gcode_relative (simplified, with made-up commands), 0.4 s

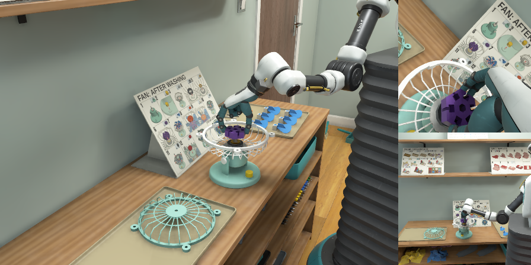R 572 -281 168, 1 1 -100, 57 -82 0, 55, tips 16 12 124, 24 81 125, 6 81 125, -10 43 56, -22 42 51. Base. Camera 1295 485 627, -55 -73 -41, -79 61 -2

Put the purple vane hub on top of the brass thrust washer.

G91 G1 X0.3 Y0.2 Z-3.1 A-0.4 B0.9 C0.3 S40.1
